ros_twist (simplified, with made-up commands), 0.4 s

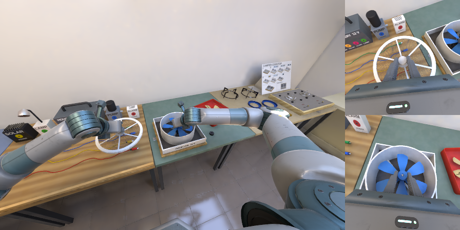R 629 -229 67, 61 1 -79, 2 -100 0, 33. L 612 113 156, 60 -14 -78, -23 -97 0, 31. Camera 136 -27 609, 72 -24 -65, -32 -95 0

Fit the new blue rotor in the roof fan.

right_twist: {linear: {x: 0.001, y: 0.000, z: -0.022}, angular: {x: 0.00, y: 0.00, z: 0.00}}
right_gripper: {position: 0.000}
left_twist: {linear: {x: 0.000, y: 0.000, z: 0.000}, angular: {x: 0.00, y: 0.00, z: 0.00}}
left_gripper: {position: 0.021}
